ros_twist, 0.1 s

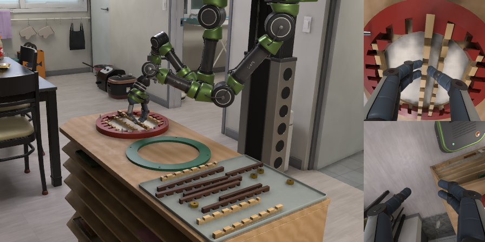R 219 -521 968, 0 0 -100, 27 96 0, 54, tips 0 -36 145, 12 35 147, -12 35 147. L 542 -157 885, -6 -2 -100, 100 -2 -6, 7, tips 0 13 145, 12 -11 146, -12 -12 146. Base. Camera 1504 1486 1527, -56 -76 -32, -81 58 3

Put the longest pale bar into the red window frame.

right_twist: {linear: {x: 0.000, y: 0.000, z: 0.000}, angular: {x: 0.00, y: 0.00, z: 0.00}}
right_gripper: {position: 0.054}
right_thumb: {thumb_x: 0.000, thumb_y: 0.000, thumb_z: 0.000}
right_index: {index_x: 0.000, index_y: 0.000, index_z: 0.000}
right_middle: {middle_x: 0.000, middle_y: 0.000, middle_z: 0.000}
left_twist: {linear: {x: -0.002, y: 0.001, z: -0.022}, angular: {x: 0.00, y: 0.00, z: 0.00}}
left_gripper: {position: 0.000}
left_thumb: {thumb_x: 0.000, thumb_y: 0.000, thumb_z: 0.000}
left_index: {index_x: 0.000, index_y: 0.000, index_z: 0.000}
left_middle: {middle_x: 0.000, middle_y: 0.000, middle_z: 0.000}
cmd_vel: {linear: {x: 0.000, y: 0.000}, angular: {z: 0.00}}
